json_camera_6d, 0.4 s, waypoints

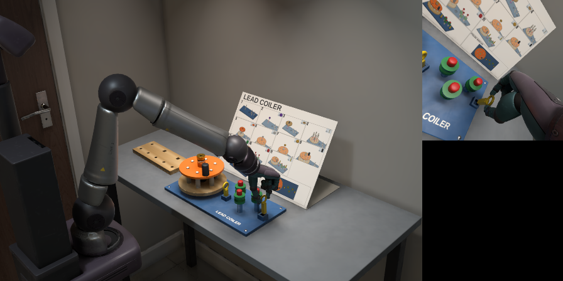R 160 175 1541, 12 92 36, 73 -33 60, 13, tips 15 27 124, 15 66 125, 7 45 63, -10 43 55, -22 42 51. Base. Camera 1733, -5 -90 -44
{"arm": {"position": [0.160, 0.175, 1.541], "rotation": [-0.672, -0.197, 0.714, 0.732, -0.328, 0.598], "gripper": 0.013, "thumb": [0.015, 0.027, 0.124], "index": [0.015, 0.066, 0.125], "middle": [0.007, 0.045, 0.063], "ring": [-0.010, 0.043, 0.055], "little": [-0.022, 0.042, 0.051]}, "base": [0.000, 0.000, 0.000]}

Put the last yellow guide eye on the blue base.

{"arm": {"position": [0.160, 0.174, 1.543], "rotation": [-0.672, -0.197, 0.714, 0.732, -0.328, 0.598], "gripper": 0.000, "thumb": [0.015, 0.037, 0.122], "index": [0.016, 0.058, 0.123], "middle": [0.007, 0.045, 0.063], "ring": [-0.010, 0.044, 0.055], "little": [-0.022, 0.042, 0.051]}, "base": [0.000, 0.000, 0.000]}
